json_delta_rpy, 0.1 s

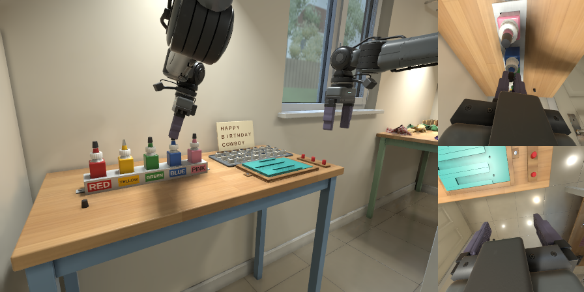R 220 -249 180, 0 0 -100, 0 -100 0, 94. L 511 208 142, 9 28 -95, -95 30 0, 14. Base. Camera -165 485 269, 81 -55 -22, -56 -83 2

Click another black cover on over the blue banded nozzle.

{"left": {"position": {"x": 0.0, "y": -0.5, "z": -2.8}, "grip": 0.09}}
